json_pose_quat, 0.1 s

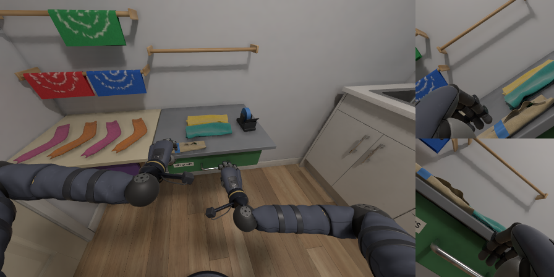R 518 -62 748, 70 13 -70, 69 10 72, 30, tips 15 24 125, 21 69 125, 4 69 125, -12 70 122, -28 72 109. L 514 129 877, 62 -6 -78, -79 -5 -62, 24, tips 15 -27 125, 21 -66 125, 4 -66 125, -12 -66 122, -27 -68 109. Base. Head 0 39. Camera 136 0 1258, 78 0 -63, 0 -100 0
{"right": {"position": [0.518, -0.062, 0.748], "rotation": [0.243, 0.598, 0.701, 0.304], "gripper": 0.030, "thumb": [0.015, 0.024, 0.125], "index": [0.021, 0.069, 0.125], "middle": [0.004, 0.069, 0.125], "ring": [-0.012, 0.070, 0.122], "little": [-0.028, 0.072, 0.109]}, "left": {"position": [0.514, 0.129, 0.877], "rotation": [0.204, -0.679, 0.656, -0.257], "gripper": 0.024, "thumb": [0.015, -0.027, 0.125], "index": [0.021, -0.066, 0.125], "middle": [0.004, -0.066, 0.125], "ring": [-0.012, -0.066, 0.122], "little": [-0.027, -0.068, 0.109]}, "base": [0.000, 0.000, 0.000], "head": [-0.001, 0.681]}

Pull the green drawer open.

{"right": {"position": [0.535, -0.043, 0.740], "rotation": [0.263, 0.597, 0.691, 0.311], "ring": [-0.012, 0.069, 0.122]}}
